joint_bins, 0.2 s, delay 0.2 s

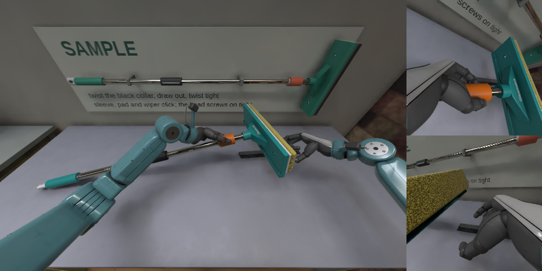R joints 23 52 -3 92 100 -60 9, 527 -320 137, -1 78 -62, 100 6 5, 45, tips 15 7 121, 15 90 126, 6 43 75. L joints 55 13 -44 94 58 -62 97, 539 -87 183, -18 -95 -25, -81 0 59, 31, tips 16 -23 124, 22 -70 126, 3 -68 125. Torso joints 270. Base. Head 0 41. Camera 168 0 532, 75 0 -66, 0 -100 0

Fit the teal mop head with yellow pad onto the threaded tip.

141 128 116 122 112 126 126 75 128 132 127 128 125 131 128 128 127 128 128 128 128 128 128 128 41 128 128 128 128 128 128 128 128 128 128 128 128 128 128 128
